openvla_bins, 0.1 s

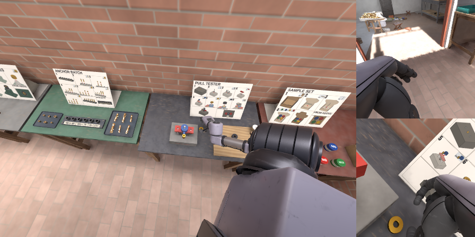R 195 55 984, 0 45 89, -16 -88 45, 24, tips 16 20 110, 23 74 112, 5 44 74, -11 40 65, -27 38 59. L -229 620 546, -49 25 83, 18 -91 38, 96, tips 15 12 123, 26 -105 124, 5 -106 125, -16 -106 122, -40 -102 103. Base. Head -59 63. Camera 1748, 0 -45 -89

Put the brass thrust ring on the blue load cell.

128 129 131 128 128 128 73 128 128 128 128 128 128 128 128 128 128 128 128 128 128 128 128 128 128 128 128 128 255 128 128 128 128 128 128 128 128 128 128 128 128 128 128 128 128 128 128 128 128
